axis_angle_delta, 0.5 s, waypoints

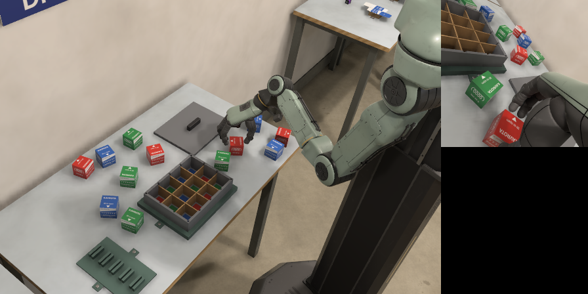R 91 -513 58, 0 0 -100, 81 -59 0, 55, tips 20 19 148, 31 93 150, 8 93 150, -13 48 80. Base. Camera 987 362 1189, -50 -53 -69, -78 62 9

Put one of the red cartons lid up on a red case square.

position: 0.0 0.0 -1.1; rotation: -0.12 0.00 -0.99 0.4; gripper: 4.5; thumb: 0.0 0.3 0.0; index: 0.0 -0.7 0.0; middle: 0.0 -0.8 0.0; ring: 0.0 0.0 0.0
